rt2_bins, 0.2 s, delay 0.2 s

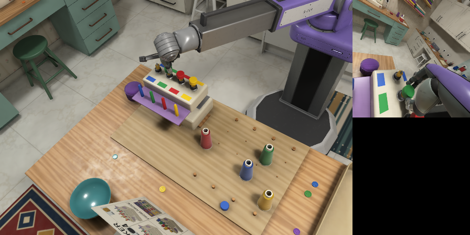R 708 -346 256, 0 0 -100, -70 -72 0, 26, tips 8 26 121, 25 67 123, 6 67 123, -8 29 64, -18 31 56. Base. Camera 1230 266 1037, -37 -45 -81, -65 75 -11

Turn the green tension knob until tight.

0 128 128 128 128 128 128 143 132 127 129 127 130 128 128 131 127 127 129 133 128 128 134 128 128 128
